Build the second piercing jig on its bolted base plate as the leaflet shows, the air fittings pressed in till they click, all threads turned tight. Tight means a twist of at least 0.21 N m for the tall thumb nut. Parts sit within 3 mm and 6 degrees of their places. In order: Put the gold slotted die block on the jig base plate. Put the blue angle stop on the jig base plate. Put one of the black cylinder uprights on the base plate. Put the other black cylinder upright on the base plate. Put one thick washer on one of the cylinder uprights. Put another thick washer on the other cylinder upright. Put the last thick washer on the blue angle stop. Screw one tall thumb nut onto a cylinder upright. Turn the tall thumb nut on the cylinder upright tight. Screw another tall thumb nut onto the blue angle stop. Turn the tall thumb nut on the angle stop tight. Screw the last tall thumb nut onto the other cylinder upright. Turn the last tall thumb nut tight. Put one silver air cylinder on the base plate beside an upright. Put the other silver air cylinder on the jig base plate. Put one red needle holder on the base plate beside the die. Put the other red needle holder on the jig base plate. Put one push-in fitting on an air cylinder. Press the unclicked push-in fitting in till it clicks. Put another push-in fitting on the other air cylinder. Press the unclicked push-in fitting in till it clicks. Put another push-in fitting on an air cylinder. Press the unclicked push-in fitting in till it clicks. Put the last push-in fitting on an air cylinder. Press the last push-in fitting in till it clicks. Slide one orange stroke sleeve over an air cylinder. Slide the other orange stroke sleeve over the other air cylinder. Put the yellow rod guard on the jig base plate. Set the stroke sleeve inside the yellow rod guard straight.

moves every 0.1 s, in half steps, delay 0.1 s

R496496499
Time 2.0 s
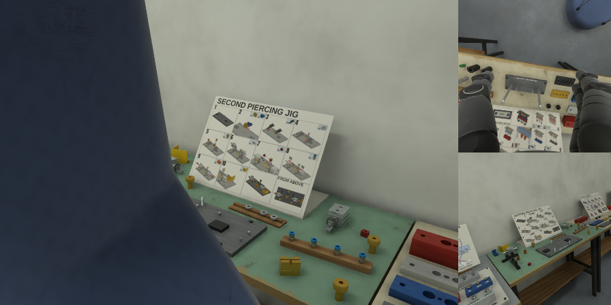C520 R645566315501600500413500550152t500408677i515590678m485590678e633434217

R496492499
R498480500e502488498
R498462500e502470500
R496450499e500460498
R496448499e499462496
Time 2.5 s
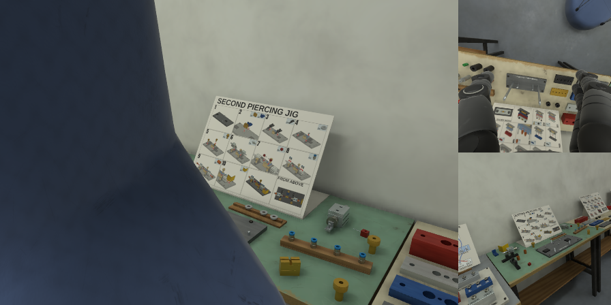C520 R646561315500600500413500550152t500408677i515590678m485590678e633430217

R498452500e500466498
R498458500e502466500
R496458499e502466500
R496458499e502466500
R496464499e504468501
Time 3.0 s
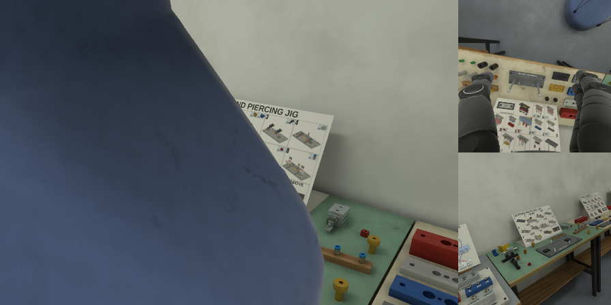C520 R646548315500600500413500550152t500408677i515590678m485590678e633418217

R496476499e504476503
hold
hold
hold
hold
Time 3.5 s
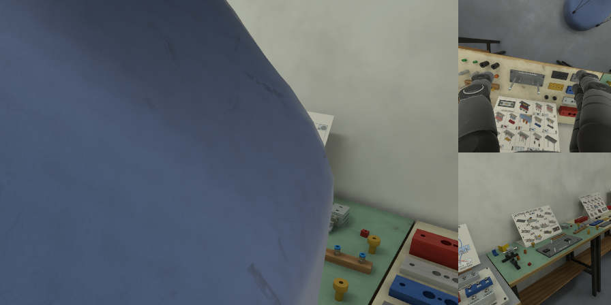C520 R645545315500600500413500550152t500408677i515590678m485590678e633412218

hold
B501501500
B504506502
B508513505
B512520507
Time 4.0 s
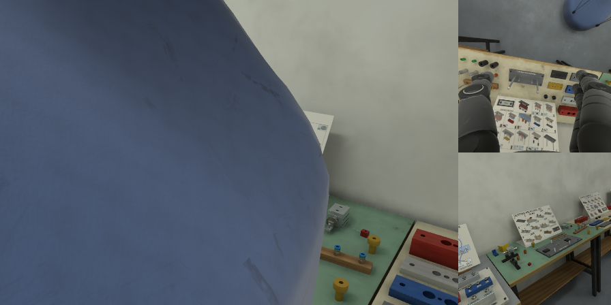C520 R644545319500600501413500549152t500408677i515590678m485590678e632412222

B516527509
B519534511
B523540513
B526545515
B529550517
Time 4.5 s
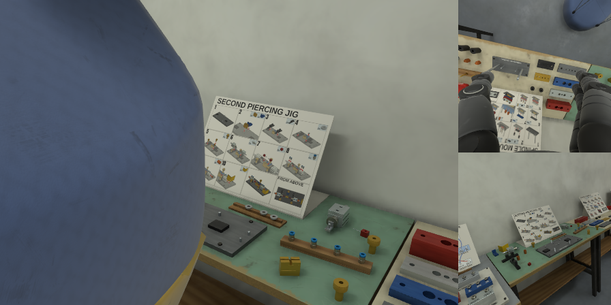C520 R631545345500600500411500546152t500408677i515590678m485590678e625412243

B531553519
B532556520
B533559520
B534560520
B534559520
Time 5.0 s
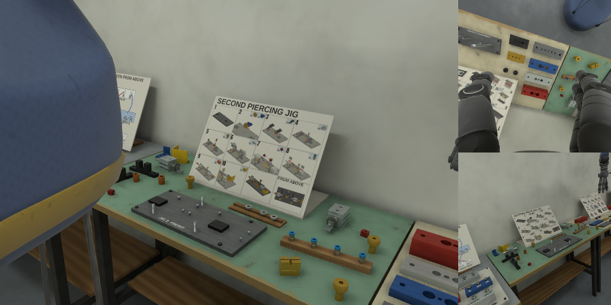C520 R607545389500600500408500539152t500408677i515590678m485590678e609412286

B534558520
B533557520
B531555519
B529551517
B527546515
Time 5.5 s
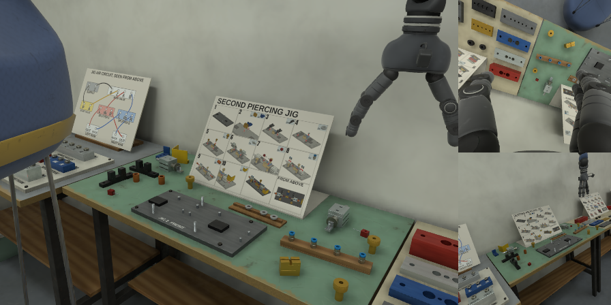C520 R577545435501600500405500532152t500408677i515590678m485590678e584412336

B524541514
B520535512
B517528510
B513522508
B509515505
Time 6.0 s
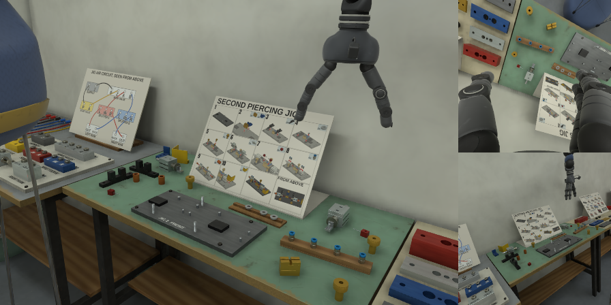C520 R560545457501600500404500528152t500408677i515590678m485590678e573413357

B504507502
hold
hold
hold
hold
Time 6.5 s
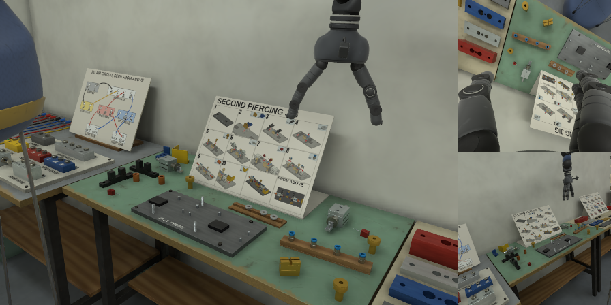C520 R558545460500600501404500527152t500408677i515590678m485590678e570413362

hold
hold
hold
R499498494
R499498494
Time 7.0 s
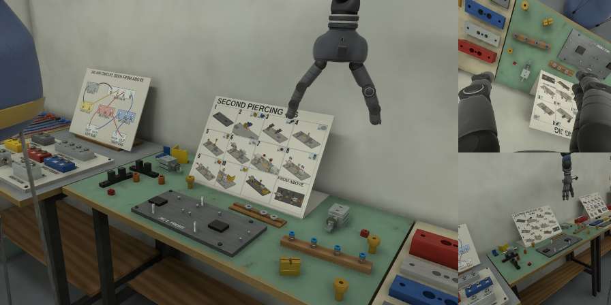C520 R557545461500600500404500527152t500408677i515590678m485590678e569412363

R499496494500498500500
R499496494
R499498494
R500498492500498498500
R500498490e500502492
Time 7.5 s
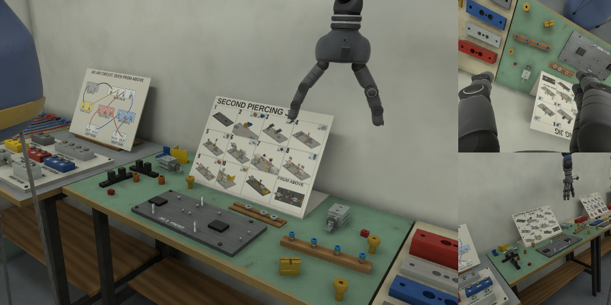C520 R558545459500600500403500526152t500408677i515590678m485590678e570413361

R498498487500498500500e500500492
R498496487500496500500
R500498488500496500500
R500498488500496500500
R501500486
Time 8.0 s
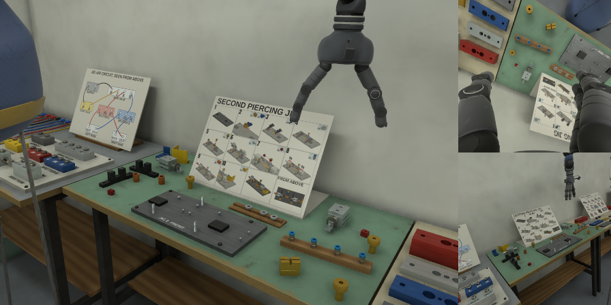C520 R559545456501600501403501523152t500408677i515590678m485590678e570414358

R501500484500496498500
R499500484500494498500e498500489
R499500484498494500500e500500492
R499500484498496500500e502512488
R499502484500496500500e501514482
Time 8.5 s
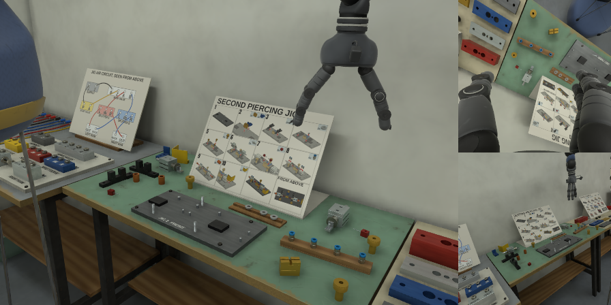C520 R560546452501600500402501518152t500408677i515590678m485590678e569415353

R499502482500494500500e500508480
R500502480500494500500e499510482
R497502481500492500500e501514482
R495504481500492500500e501516484
R495504481500492500500e501516484
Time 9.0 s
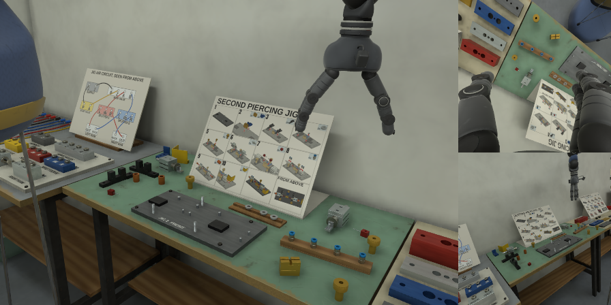C520 R560548447501600501401501512152t500408677i515590678m485590678e569416349

R495506481500492500500e501518482
R493506480500492500500e501520486
R493506480498492500500e501518482
R493506482500492500500e501520486
R491506484500490500500e501520482
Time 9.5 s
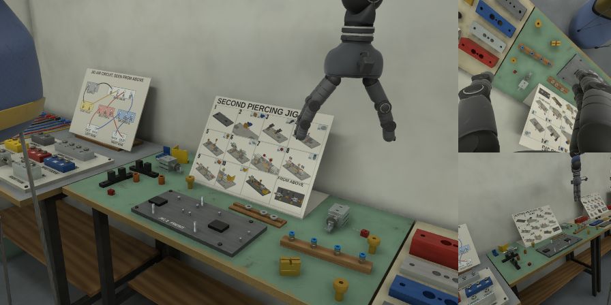C520 R559550442501600500400501504152t500408677i515590678m485590678e569420344

R489508484500490500500e501520484
R487510483500490502500e501520484
R487510483500490502500e501522484
R489510484500488500500e501522484
R486510485500488500500e501522486
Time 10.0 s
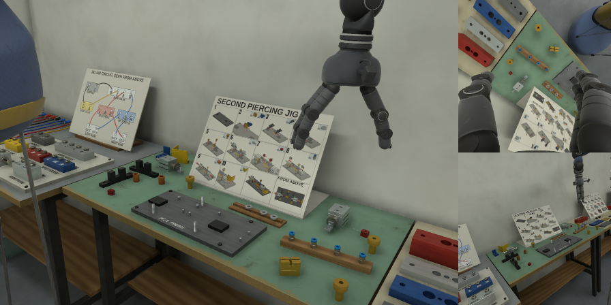C520 R557554438499600500400499494152t500408677i515590678m485590678e569425339

R484510487500488502500e501520484
R482512486500488502500e501520486
R482512488500488502500e502522488
R481512490500486502500e502522488
R481510492502486502500e500522488
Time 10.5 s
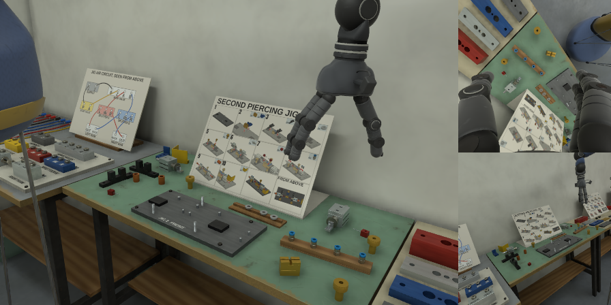C520 R553557435498600500402498482152t500408677i515590678m485590678e569431336

R479512492500486502500e502522488
R479512492500486500500e501520492
R477512494500486500500e503522496
R474510495502484502500e501520496
R476512496502484502500e501520494
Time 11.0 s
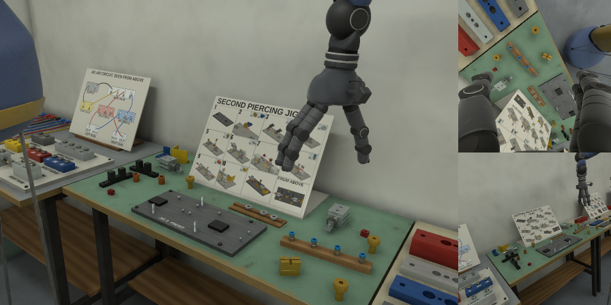C520 R548561433496600501405497468152t500408677i515590678m485590678e570437334

R476512496500484502500e502522498
R476508498500484502500e502520498
R474512499502484502500e501522496
R474510499502482500500e501520496
R474508499502482500500e501514504
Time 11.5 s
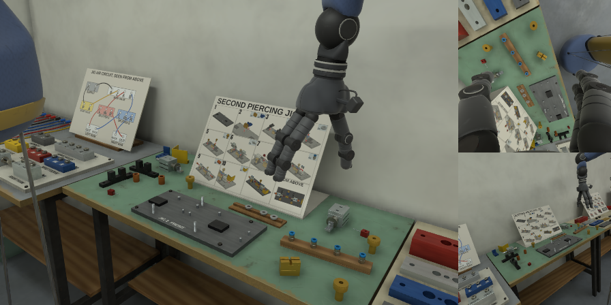C520 R542566432494600501412495453152t500408677i515590678m485590678e570444333

R473508501502484502500e501516504
R475508501502484502500e501516504
R475508501500482500500e503516507
R475504503502482500500e503514507
R473506501502482500500e503518505
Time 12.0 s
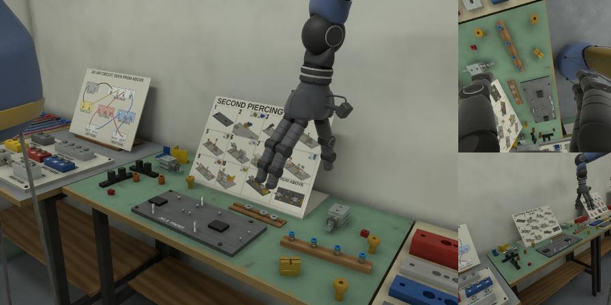C520 R535569433493600501422495437152t500408677i515590678m485590678e571450336

R477504504502482500500
R477504504502482500500
R475504503500482500500
R477502504500482500500
R479502504502482500500
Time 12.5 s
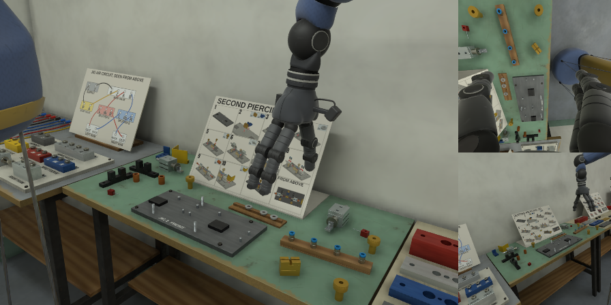C520 R529570434493600500433495426152t500408677i515590678m485590678e572453338

R479502504502482500500
R477502504502482500500
R479500504500484498500
R481500503500484498500
R483500505502484500500
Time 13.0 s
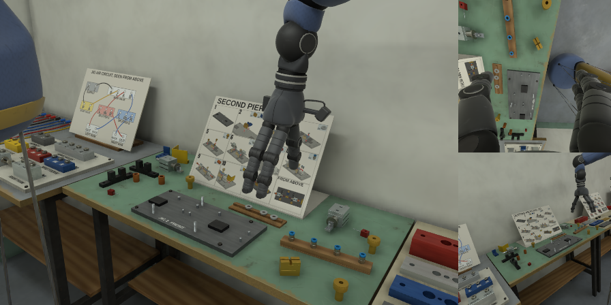C520 R524572436493600500447497415152t500408677i515590678m485590678e573456342

R483500505502484500500
R483498503500484498500
R483498503500484498500e502504509
R485498503500484498500
R486496501500484498500
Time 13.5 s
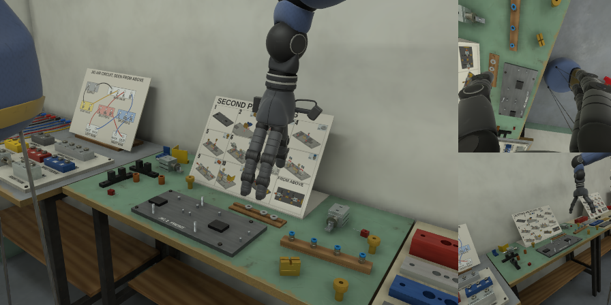C520 R520572437494600500461498408152t500408677i515590678m485590678e573459346

R486496501500486498500
R487496502500486498500
R489496502500486498500
R489496502500488498500
R489496502500488498500
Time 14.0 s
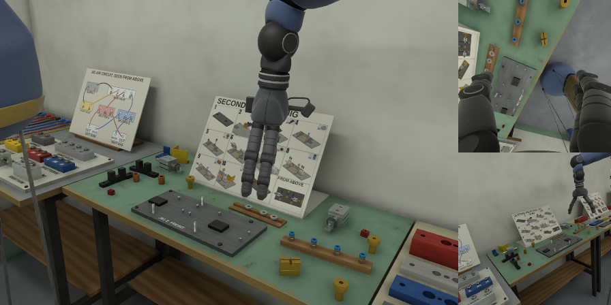C520 R518572438495600500474499403152t500408677i515590678m485590678e574461349

R489496502500488498500
R491496502500488498500
R492494500500490498500
R494494501500490498500
R494496501500490498500
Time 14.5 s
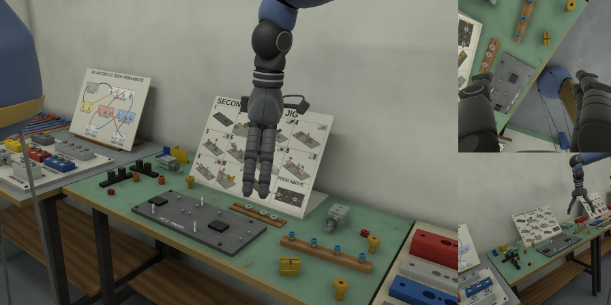C520 R516571439497600500485499401152t500408677i515590678m485590678e574463352

R494496501500492498500
R494496501500492498500
R494496501500492498500
R494494499500494498500e502484502
R494494499500494498500
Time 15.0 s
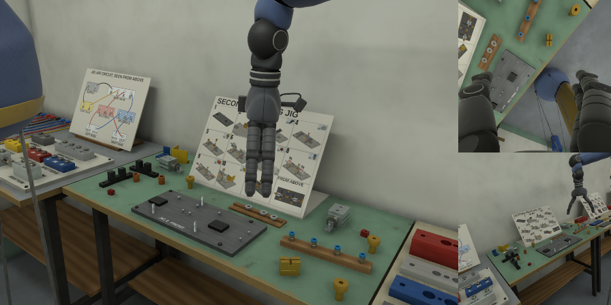C520 R515571439499600500493500400152t500408677i515590678m485590678e574464353

R494496499500494498500e504476503
R494496499500494500500
R496496499500494500500
R496496497e502484500
R496496497500498498500
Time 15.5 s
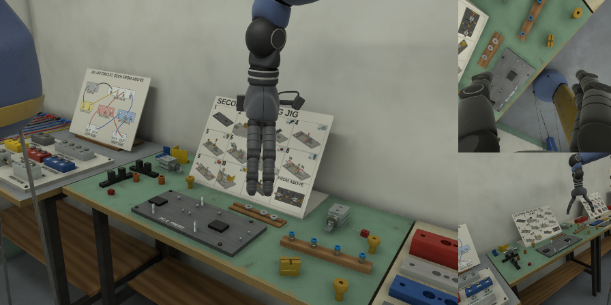C520 R515571439499600500498500400152t500408677i515590678m485590678e575461355

R496494499500498498500
R496496499500498500500
Re500482498
hold
hold
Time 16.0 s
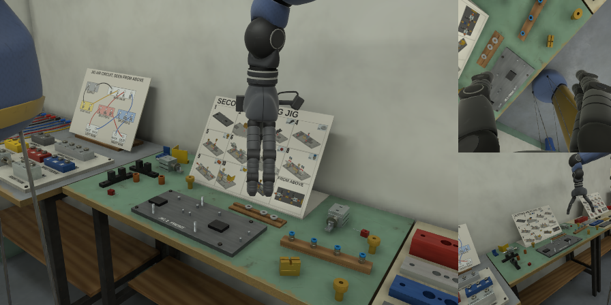C520 R515571440500600500500500400152t500408677i515590678m485590678e575458356

hold
hold
R496492497t500505500i500495500m500495500
R498488498t500512500i500488500m500488500
R501486496t500511500i500489500m500489500
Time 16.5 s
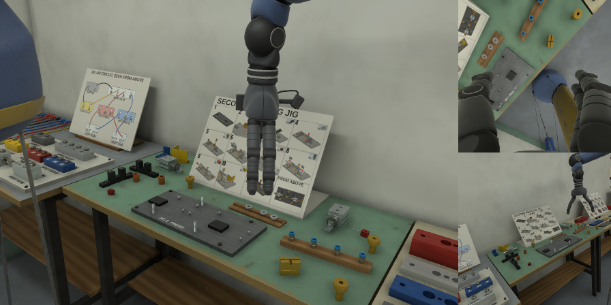C520 R515570440500600500500500400152t500412677i515586679m485586679e575457357

R501486496t500510499i500490499m500490499
R503488494t500507499i500490499m500490499
R507492493t500506500i500489500m500489500
R512494490t500506500i500488500m500488500
R515498486t500507500i500488500m500488500
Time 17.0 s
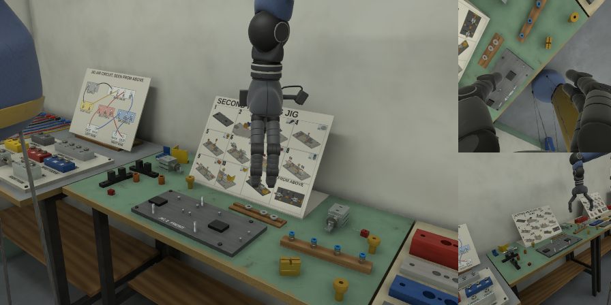C520 R517568438500600500500500400119t500426677i515568678m485568678e575456353

R515500486t500508500i500488500m500488500
R515500486t500508500i500488500m500488500
R515502485t500508500i500488500m500488500
R515504485t500509500i500488500m500488500
R517508483t500509500i500488500m500488500
